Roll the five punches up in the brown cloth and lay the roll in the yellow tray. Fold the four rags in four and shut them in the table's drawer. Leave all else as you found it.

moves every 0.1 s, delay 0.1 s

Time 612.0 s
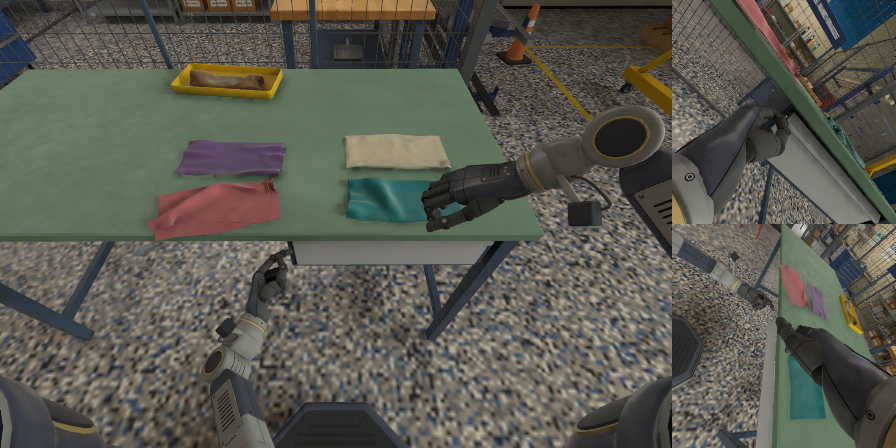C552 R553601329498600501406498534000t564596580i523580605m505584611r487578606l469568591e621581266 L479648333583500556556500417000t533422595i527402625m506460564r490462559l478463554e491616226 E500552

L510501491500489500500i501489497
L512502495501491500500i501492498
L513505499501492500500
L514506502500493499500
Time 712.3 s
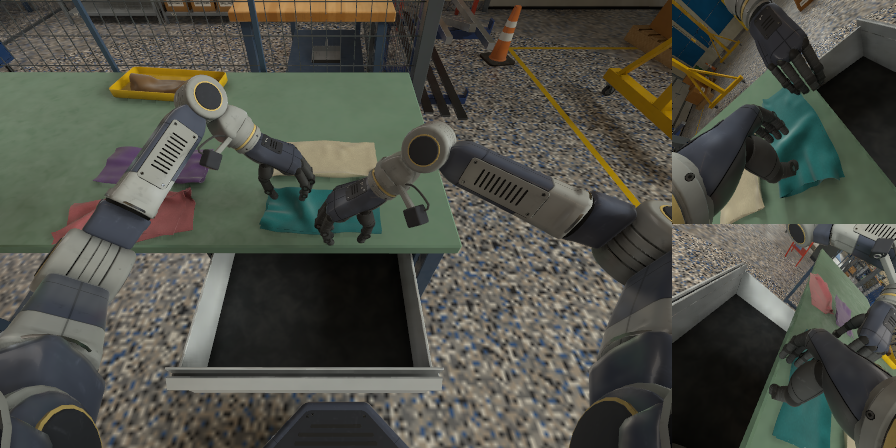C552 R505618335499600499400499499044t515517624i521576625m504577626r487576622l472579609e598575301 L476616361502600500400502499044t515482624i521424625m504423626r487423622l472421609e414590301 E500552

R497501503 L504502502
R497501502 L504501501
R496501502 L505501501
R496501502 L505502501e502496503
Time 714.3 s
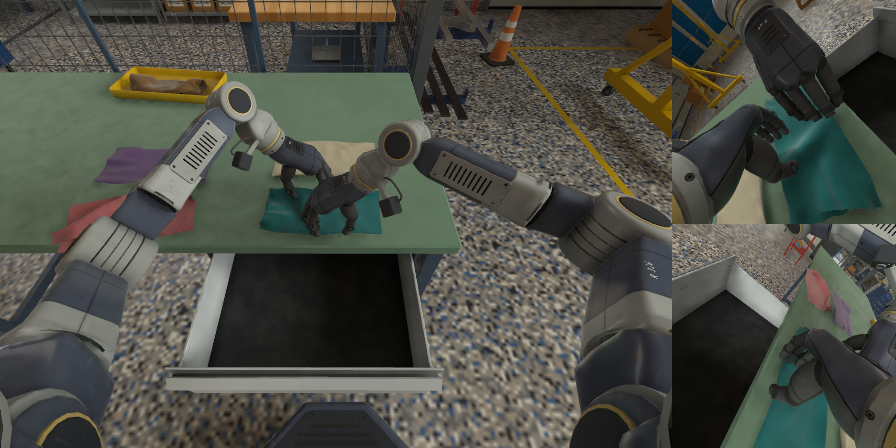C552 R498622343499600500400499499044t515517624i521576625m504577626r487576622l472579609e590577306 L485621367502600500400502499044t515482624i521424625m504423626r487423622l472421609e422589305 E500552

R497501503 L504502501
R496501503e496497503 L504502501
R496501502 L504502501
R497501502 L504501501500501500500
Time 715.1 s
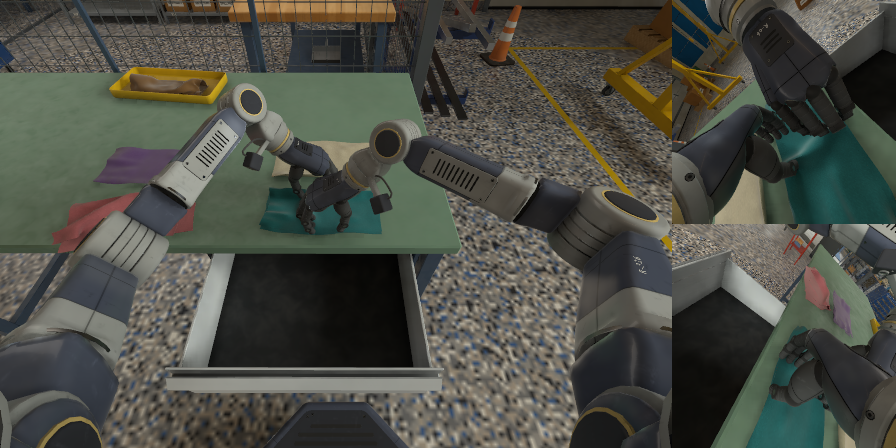C552 R495623345499600500400499499044t515517624i521576625m504577626r487576622l472579609e587576308 L488623368502600500400502500044t515482624i521424625m504423626r487423622l472421609e425588307 E500552

R497501502 L504501501
R498501501 L503501501
R498500501 L503501501
R498500501 L503501501
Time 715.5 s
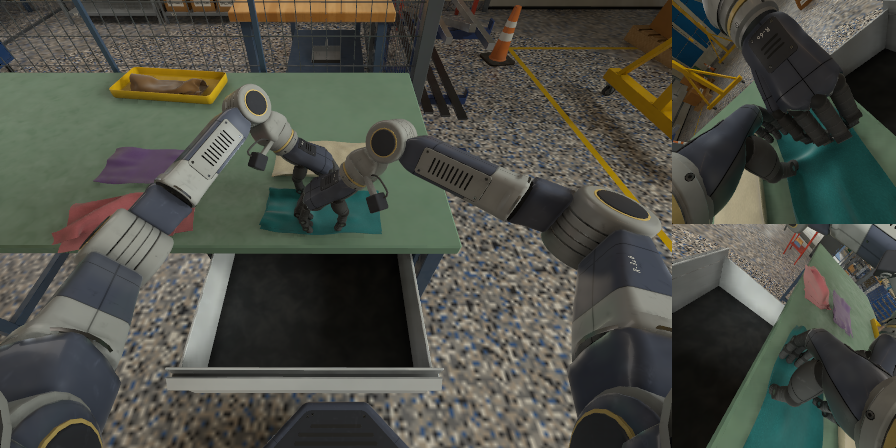C552 R494624346499600500400499499044t515517624i521576625m504577626r487576622l472579609e585577308 L490624369502600500400502500044t515482624i521424625m504423626r487423622l472421609e427588307 E500552

R498500501 L503500501
R498500501 L503500500
hold
L500500499
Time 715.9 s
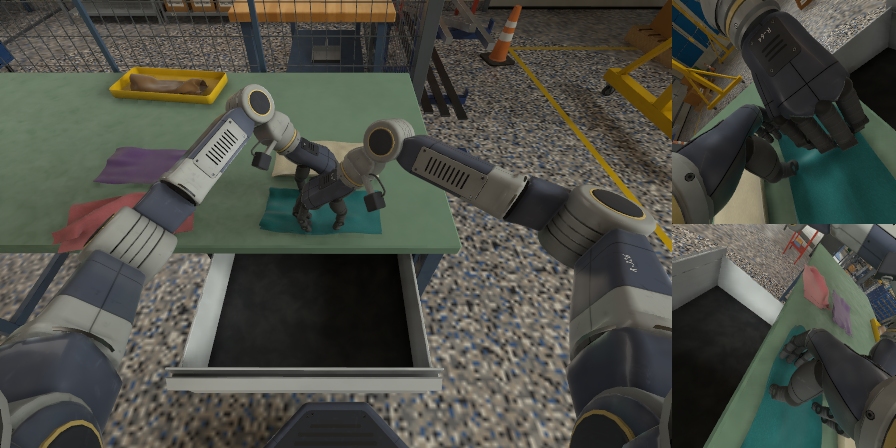C552 R493624347499600500400499499044t515517624i521576625m504577626r487576622l472579609e584577309 L491624370502600500400502500044t515482624i521424625m504423626r487423622l472421609e428588308 E500552

R500500499
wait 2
R499500500 L501500499
R498500501 L502500500
L502501500
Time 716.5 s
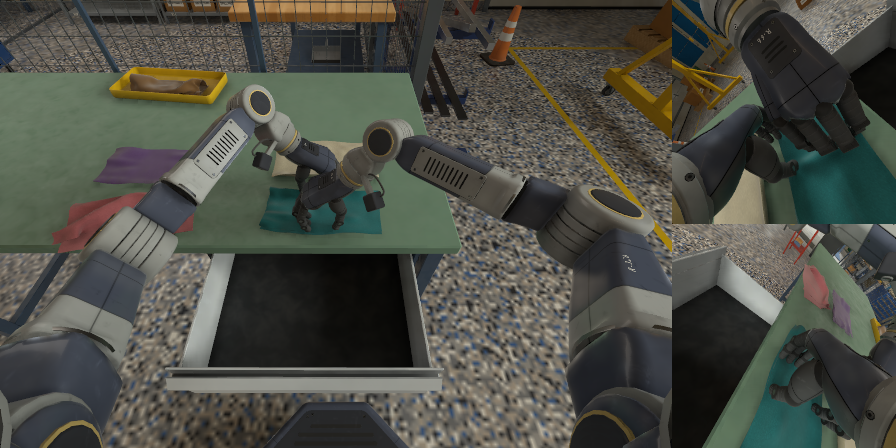C552 R492625348499600500400499499044t515517624i521576625m504577626r487576622l472579609e584577309 L492624370502600500400502500044t515482624i521424625m504423626r487423622l472421609e428588308 E500552

R499500500 L502500500
R499500501 L502500500
L502500500
R499500500
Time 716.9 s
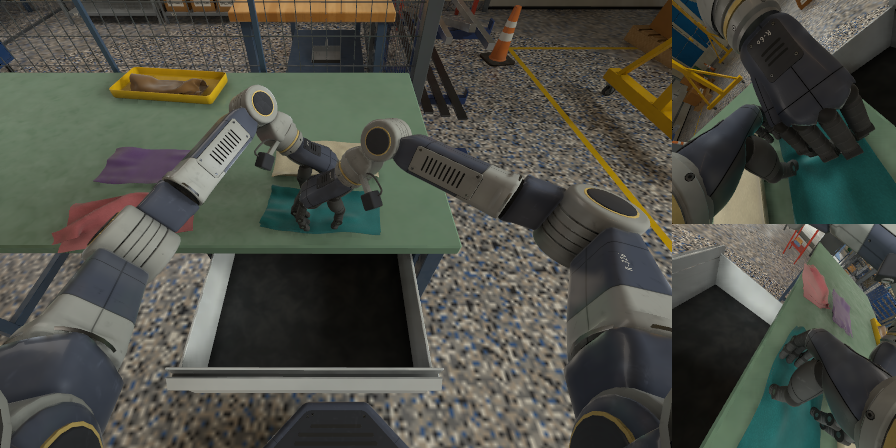C552 R492625348499600500400499499044t515517624i521576625m504577626r487576622l472579609e583577309 L492625371502600500400502500044t515482624i521424625m504423626r487423622l472421609e429587308 E500552

hold
hold
Rt499500500
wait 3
R500501499
Rt500501500
hold
hold
Rt500505500i500495500m500494500r500495500l500494500 Lt500495500i500505500m500506499r500505500l500506500
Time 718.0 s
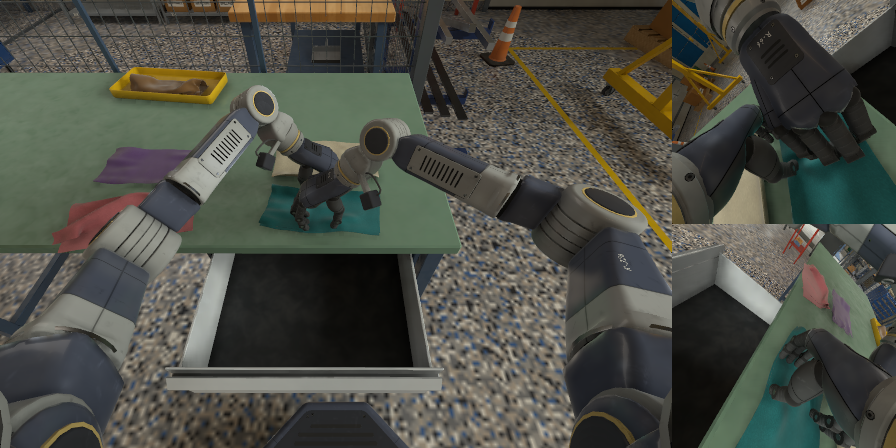C552 R492625349499600500400499499044t515517624i521576625m504577626r487576622l472579609e583577309 L493625371502600500400502500044t515482624i521424625m504423626r487423622l472421609e429587308 E500552

hold
Rt500505500i500495500r500495500l500494500 Lm500505500r500505500l500505500
Rt500505500i500495500m500494500r500495500l500495500 Lt500496500i500504500m500504500r500505500l500505500
Ri500495500m500494500r500495500l500495500 Li500504500m500504500r500505500l500505500
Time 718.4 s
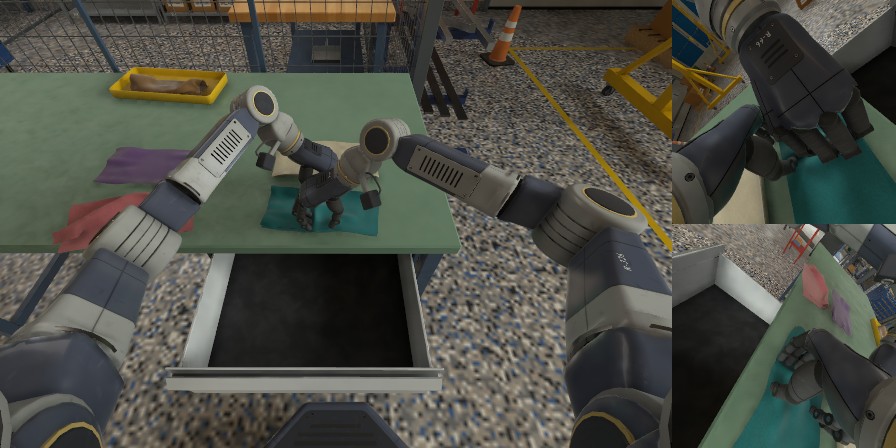C552 R492625349499600500400499499033t515522625i521570626m504570626r488570622l472571609e583577309 L493625371502600500400502500033t515477624i521429625m504430625r487430622l472428609e429587308 E500552

Rt500505500i500495500m500494500r500495500l500495500 Lt500497500i500504500m500505500r500505500l500505500
Rt500505500i500495500m500494500r500495500l500495500 Lt500496500i500504500m500505500r500505500l501505500
Rt500505500i500495500m500494500r500495500l500495500 Li500504500m500505500r500505500l501505500
Rt500505500i500495500m500494500r500495500l501495500 Lt500496500i500504500m500505500r500505500l500505500
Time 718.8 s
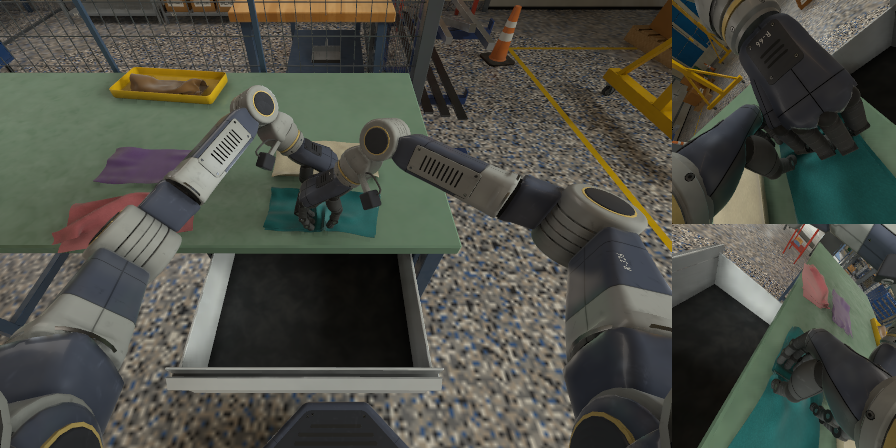C552 R492625349499600500400499499021t515527625i521563626m504563626r488564622l472565609e583577309 L493625371502600500400502500023t515473624i521435625m504436625r487436622l473435609e429587308 E500552

Rt500506500i500495500m500494500r500495500l501495500 Lt500496500i500504500m500505500r500505500l500505500
Rt500506500i500494500m500494500r500495500l500495500 Lt500496500i500505500m500505500r500505500l500505500
Rt500506500i500494500m500494500r500495500l500495500 Lt500496500i500505500m500505500r500505500l500505500
Rt500507499i500494499m500493499r500495500l500495500 Lt500496500i500505500m500505500r500506500l500505500
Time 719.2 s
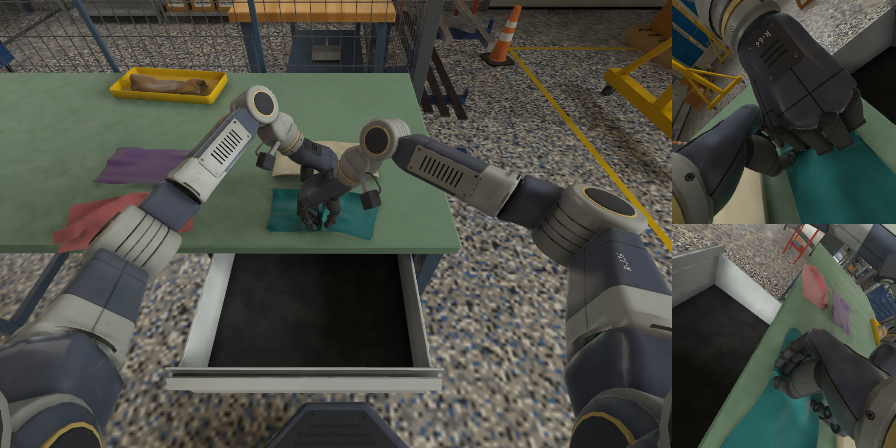C552 R492625349498600500400498499011t514531625i521557626m504556627r487557622l472558609e583577309 L493625371502600500400502500011t515468624i521441625m504443625r487443622l472442609e429587309 E500552

Rt500509499i500493499m500493499r500495500l500495500 Lt500496500i500505500m500505500r500506500l500505500
Rt501504499i500493500m500493499r500495500l500495500 Lt500496500i500505500m500505500r500506500l500505500
Rm500493499r500495500l500495500 Lt500495500i500505500m500505500r500506500l500505500
Ri500494499m500498499r500495500l500495500 Lt499495500i500505500m500505500r500505500l500505500
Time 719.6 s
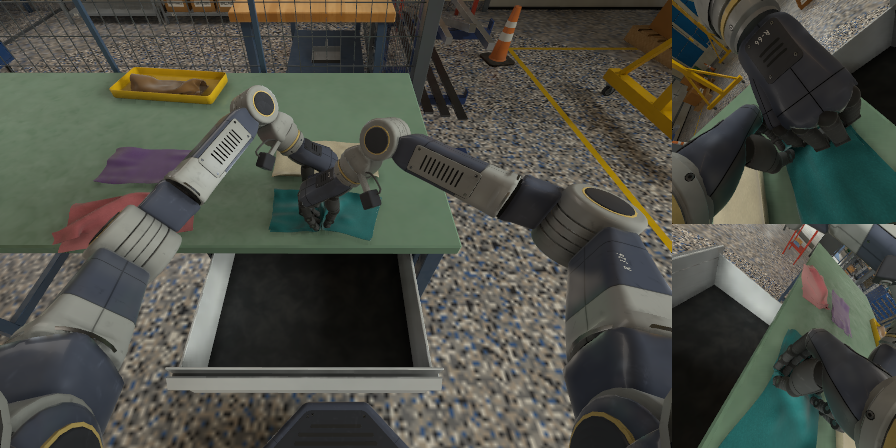C552 R491624349498600500400498499006t514530626i521552626m504551627r487551622l472552609e583577310 L493625371502600500400502500003t516464624i521446626m504448626r487450622l472447609e429587309 E500552

Rt501510498i499498499m500498498r500495500 Lt499495500i500506500m500506500
Rt501515496i499496498m500497498 Lt500494500i500506499
Rt502518495i499495498m500495498 Lt500492499i500506498l501501500
Rt502518495 L500501499t500491498m500504498
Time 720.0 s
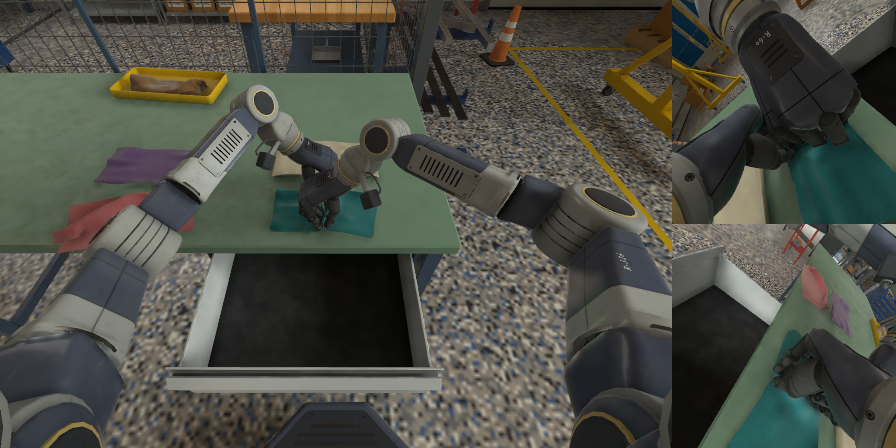C552 R491625349498600500400498499005t514530626i521549625m504551626r487547622l472549609e583577310 L493625371502600500400502500000t515464626i522449626m504450627r487453622l472451609e429587309 E500552

Lt501486495i499507497m501505497
Rt502518495 Lt501484495i499508497m501506497
hold
hold
hold
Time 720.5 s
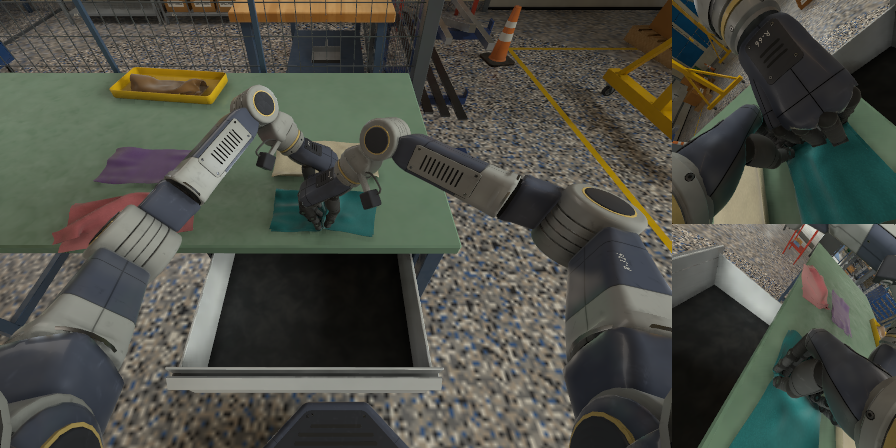C552 R492625349498600500400498499004t514530626i521549625m503551626r487547622l472549609e583577310 L493625371502600500400502500000t515463626i522449626m504451627r487453622l473451609e429587309 E500552

R501499499 L500497499
R501496499 L500494499
R500492499t502518495i500496498 L500491499
R500489499 L500489499
R500488498m501495498 L500488498
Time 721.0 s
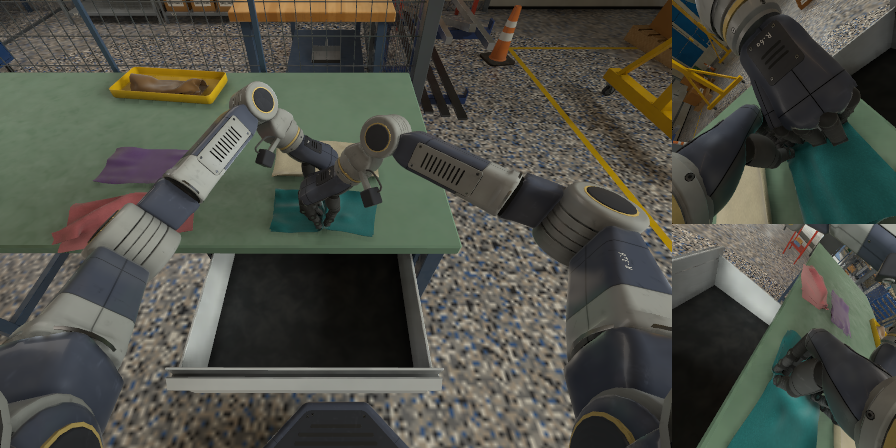C552 R492622349499600500400499499001t514534625i521548625m503550626r487547622l472549609e583576310 L493622371502600500400502500000t516463626i522449626m504451627r487453622l473451609e429586309 E500552

R500488499i499495498 L500488498
R500488499 L499488499
R500489499e500492502 L499488499
R500490499 L500490498
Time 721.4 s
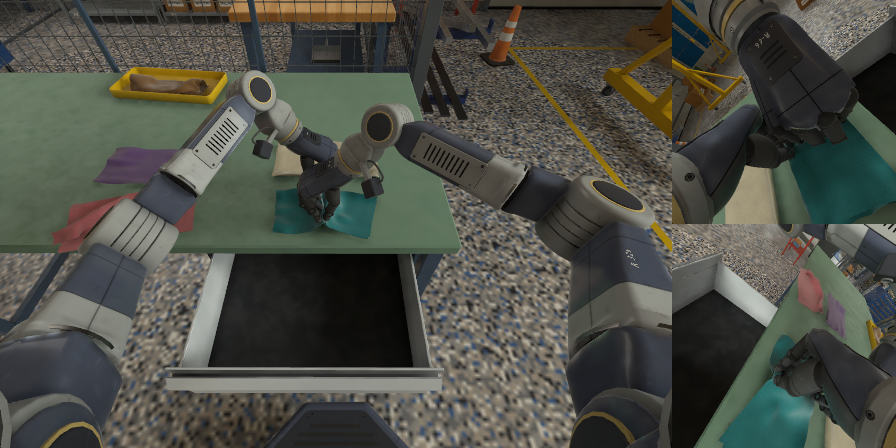C552 R492617349498600500400498499001t514533625i521548625m504550626r487547622l472549609e583573310 L492617371502600500400502500000t516463626i522449626m504451627r487453622l473451609e428584310 E500552

R500492499 L500492498
R500495499 L500495499
hold
hold
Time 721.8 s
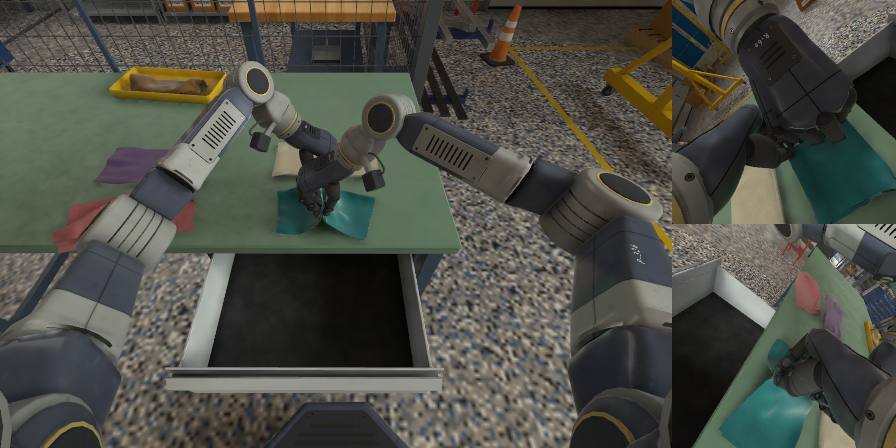C552 R492615349498600500400498499001t514533625i521548625m504550626r487547622l472549609e583571311 L492615371502600500400502500000t516463626i522449626m504451627r487453622l473451609e428583310 E500552

hold
R500495499 L500495498
R500490499 L500490498e499492503
R500486499 L500486499
R500484499 L500484499
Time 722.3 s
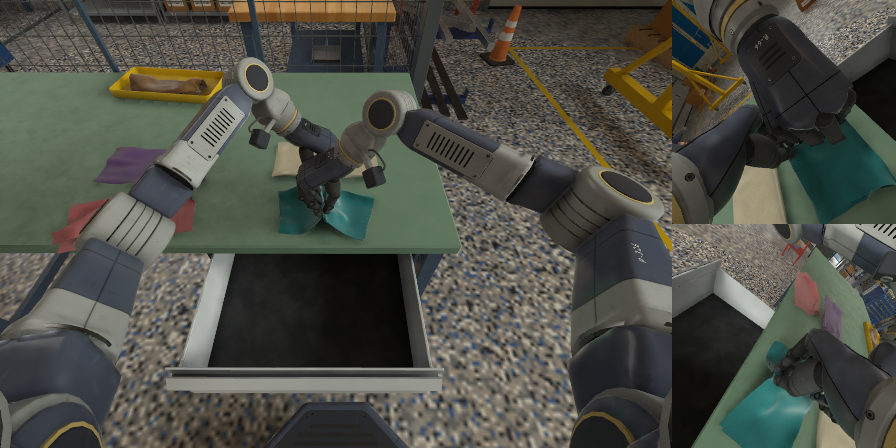C552 R492612349499600500400499499001t514534625i521548625m504550626r487547622l472549609e583570311 L492612371502600500400502500000t516463626i522449626m504451627r487453622l473451609e428581311 E500552

R500482499 L500481498
R500480499 L500479498
R500478499e498486503 L500479498
R500479499 L500479498
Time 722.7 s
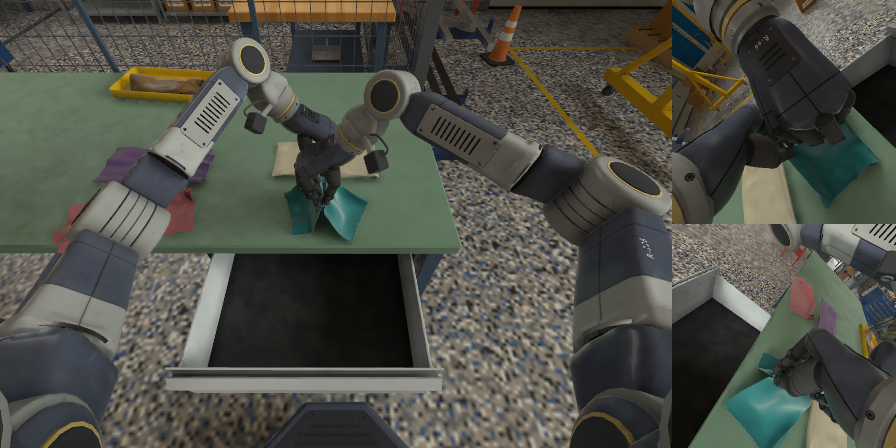C552 R492604349498600500400498499001t514534625i521548625m504550626r487547622l472549609e583565312 L492604370502600500400502500000t516463626i522449626m504451627r487453622l473451609e428577312 E500552

R500479499 L500479498
R500479498 L501479498
R502480495 L502480495
R504482491 L503482490
